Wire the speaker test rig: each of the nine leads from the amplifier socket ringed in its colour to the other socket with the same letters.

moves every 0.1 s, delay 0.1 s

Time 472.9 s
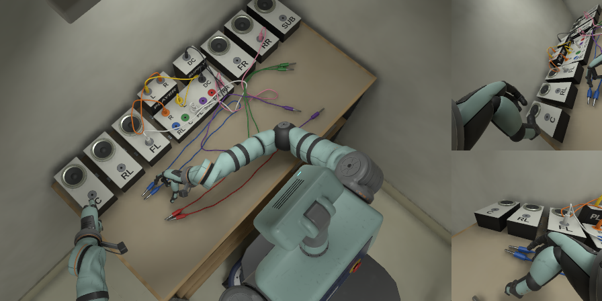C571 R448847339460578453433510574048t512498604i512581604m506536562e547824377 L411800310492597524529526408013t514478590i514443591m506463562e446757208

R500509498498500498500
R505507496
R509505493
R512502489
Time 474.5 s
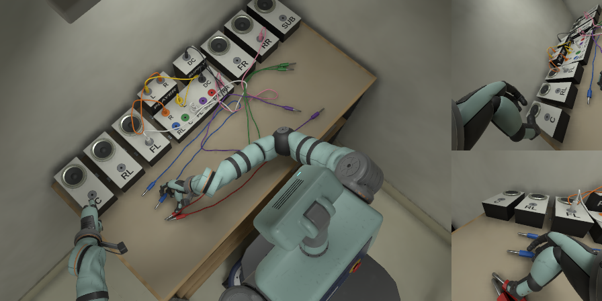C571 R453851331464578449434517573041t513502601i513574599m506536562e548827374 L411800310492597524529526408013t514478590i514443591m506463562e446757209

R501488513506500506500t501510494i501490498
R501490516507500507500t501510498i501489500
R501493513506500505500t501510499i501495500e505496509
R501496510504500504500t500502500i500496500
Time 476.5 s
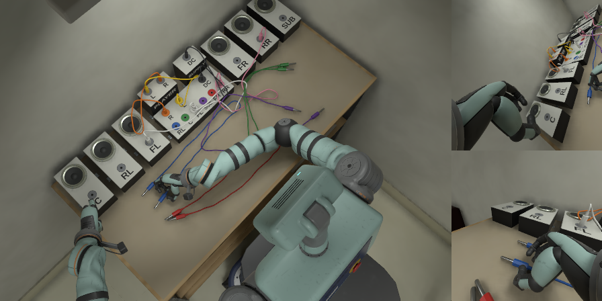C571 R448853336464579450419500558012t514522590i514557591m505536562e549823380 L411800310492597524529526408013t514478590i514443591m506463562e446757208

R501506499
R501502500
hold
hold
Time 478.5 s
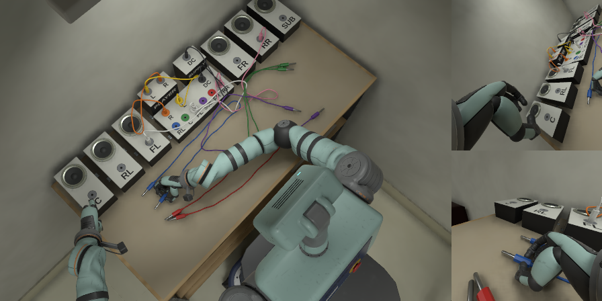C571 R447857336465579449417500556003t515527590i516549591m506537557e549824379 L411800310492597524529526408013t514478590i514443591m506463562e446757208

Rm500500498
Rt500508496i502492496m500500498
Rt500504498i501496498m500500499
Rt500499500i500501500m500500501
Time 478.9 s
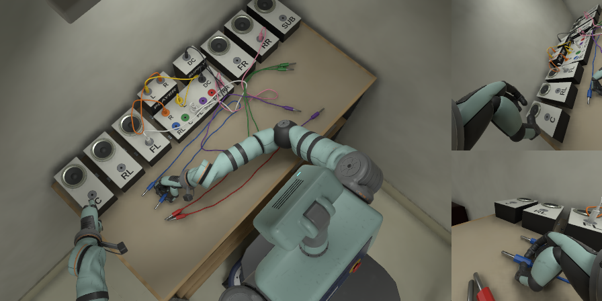C571 R447857335465579449417500556003t515527590i515549592m506537555e549824379 L411800310492597524529526408013t514478590i514443591m506463562e446757208

hold
Rt500498500i499502500
Rt500497500i499503500
Rt500495501i499505500
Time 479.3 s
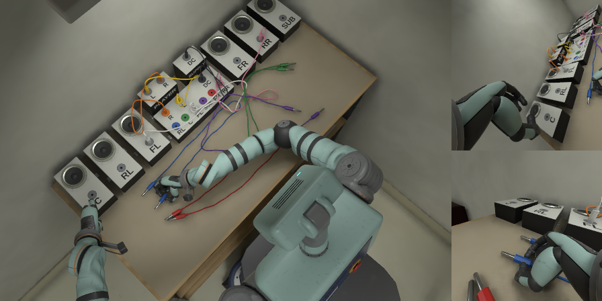C571 R447857335465579449417500556005t515526590i515550592m506537556e549824379 L411800310492597524529526408013t514478590i514443591m506463562e446757208

Rt499496500i499505500m500500501
Rt500499500m500499503
Rm500500505
Rt500502500m500500505
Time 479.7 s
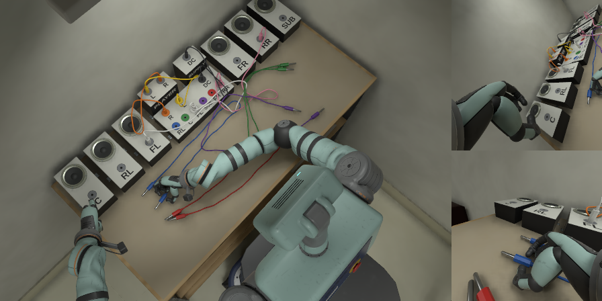C571 R447857336465579449417500556012t515522590i514555592m506537557e549824379 L411800310492597524529526408013t514478590i514443591m506463562e446757208

hold
hold
hold
R502500500m500500501
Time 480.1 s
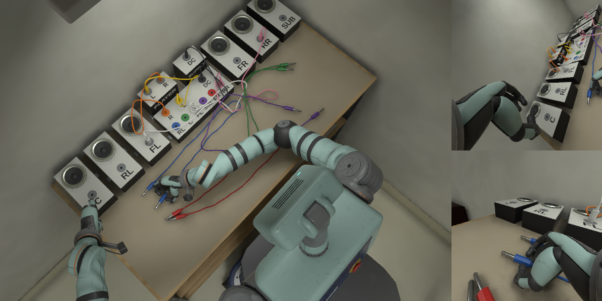C571 R447857336465579449417500556010t515523590i514556592m506537562e549824379 L411800310492597524529526408013t514478590i514443591m506463562e446757208

hold
R501499500
hold
Rm499500501
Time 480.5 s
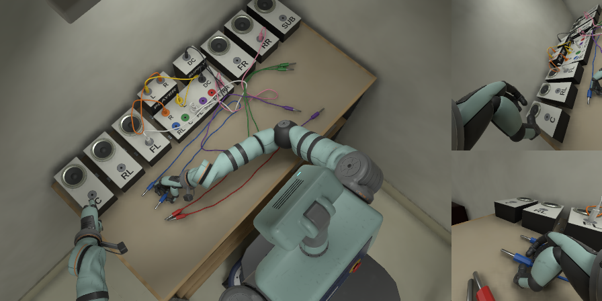C571 R447858336465579449417500556010t515524590i514556592m506537562e549824379 L411800310492597524529526408013t514478590i514443591m506463562e446757208

hold
Rt500502500i501497500
Rt500504500i501495500
Ri501495500
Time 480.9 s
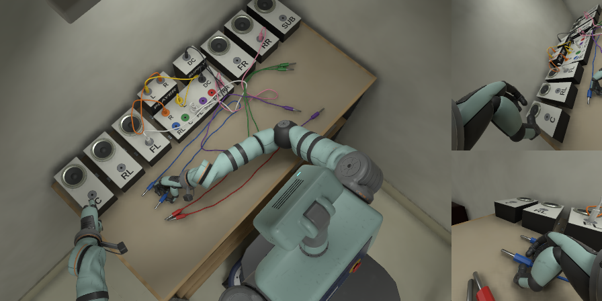C571 R447858336465579449417500556009t515524590i515555592m505537562e549824379 L411800310492597524529526408013t514478590i514443591m506463562e446757208

Rt499500500i500495500
Rt499497500i500495500
Rt500498499i500499499
Rt501508496i502493495m501500499
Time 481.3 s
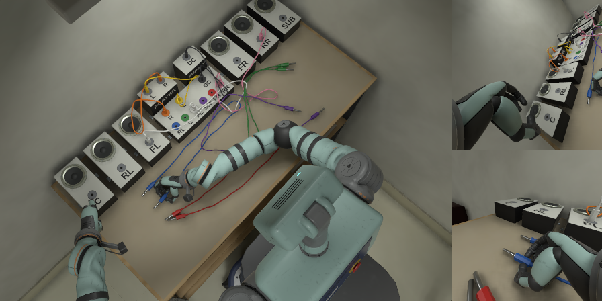C571 R447858336465579449417500556006t514524591i515549592m505537562e549824379 L411800310492597524529526408013t514478590i514443591m506463562e446757208

Rt502517492i503486490m501500497
Rt502522488i504482486
Rt502520489i503483488m500500497
Rt503519490m500500497
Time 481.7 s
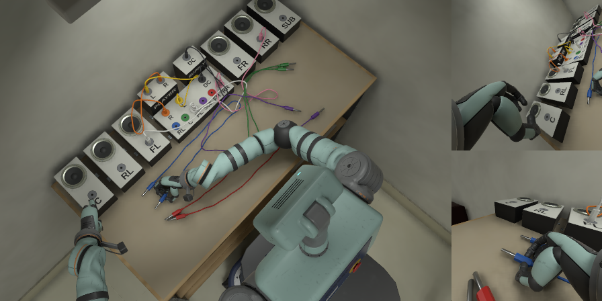C571 R447858336465579449417500556003t514527589i516548591m506537560e549824379 L411800310492597524529526408013t514478590i514443591m506463562e446757208

Rt502514493i503486492
Rt502510495i502489494m500500497
R501498500t502508496i502490495
R501497500m500500497
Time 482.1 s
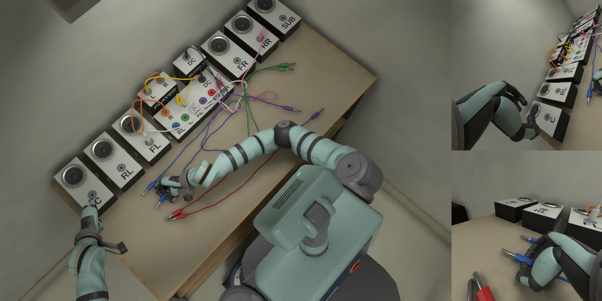C571 R447858336465579449417500556002t514528590i515549591m506537557e549824379 L411800310492597524529526408013t514478590i514443591m506463562e446757208

R501494500t501508496e498494503
R502489500
R502484500m500501498
R502478503503498498500
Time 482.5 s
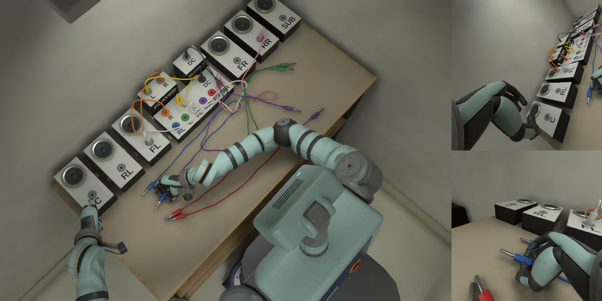C571 R447855336465579449417500556003t515527590i517548591m506537554e548823380 L411800310492597524529526408013t514478590i514443591m506463562e446757208

R503474506505497497500
R504473510508496495500
R505473513511494493500
R505473515514493492500
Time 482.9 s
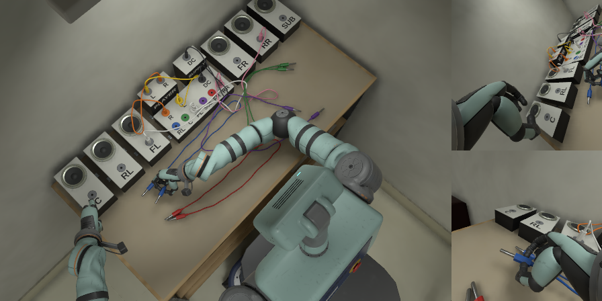C571 R448844339473585455414499551003t514527590i517548591m506538553e546815384 L411800310492597524529526408013t514478590i514443591m506463562e446757208

R506473516515492492500t502510496i501490494
R506474516515492492500t502509496i500491495
R506476515515493492500t502511495i499489493
R506479516516493493500t502509495i497491494
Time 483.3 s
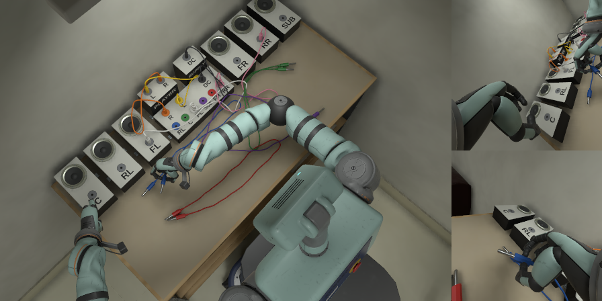C571 R451834347488596474409500541003t514527590i518548591m506538553e542800388 L411800310492597524529526408013t514478590i514443591m506463562e446757208

R506483516516492494500t503509496i500491495
R507487516516492494500
R507491516516493494500i501492495
R507493516516493495500
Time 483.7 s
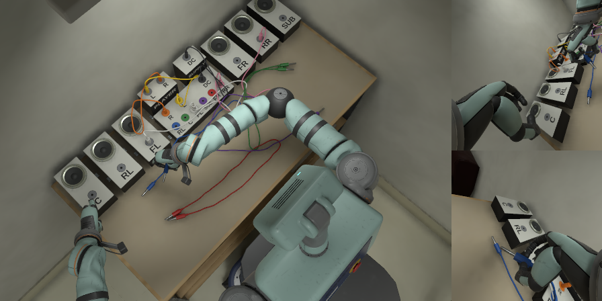C571 R454828355499600497404500530003t515527590i518548592m506538553e540789390 L411800310492597524529526408013t514478590i514443591m506463562e446757208

R507493515517493496500
R507493515517493496500
R507493516516492497500
R507494516516492497500
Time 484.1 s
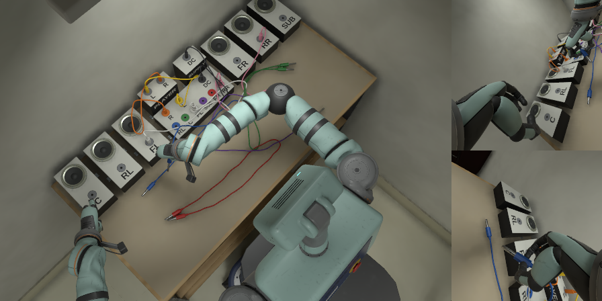C571 R456826363504597523402500519003t516527590i516548591m506538553e539784390 L411800310492597524529526408013t514478590i514443591m506463562e446757208

R507494515517493497500e501490502
R508494515517493498500
R508494516517493499500
R507495517517493499500
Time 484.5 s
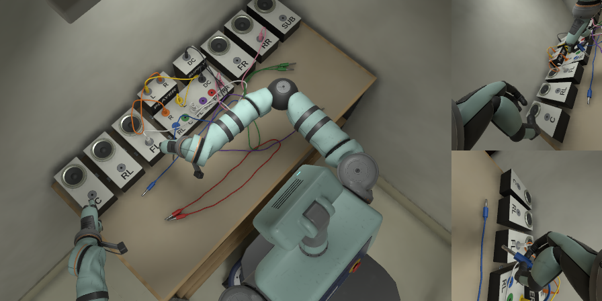C571 R459823370503588547400500507003t516527590i516548591m506538553e541780392 L411800310492597524529526408013t514478590i514443591m506463562e446757208

R506496518517493499500
R504499522516493500500
R501503526514494500500
R498507531513494500500
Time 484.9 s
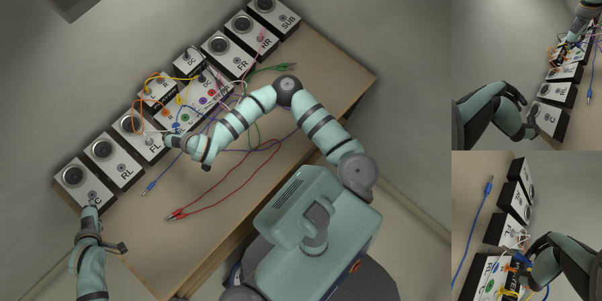C571 R460822380498574568400500496003t516527590i516548591m506538553e544779394 L411800310492597525529526408013t514478590i514443591m506463562e446757208

R495509533512494501500
R495511530510495501500
R497511525509496501500t501512495i502490494
R499511517506498501500t501514493i502488492e503506501
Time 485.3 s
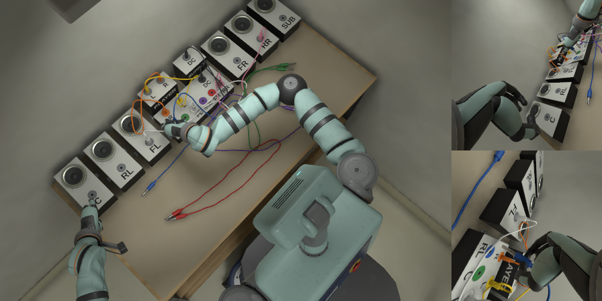C571 R457827394491561579401501488003t516527590i516548591m506538553e548782397 L411800310492597524529526408013t514478590i514443591m506463562e446757208

R500511509503499501500t501513494i502488493e500505499
R500509503t501509496i501491495
R501505500
hold
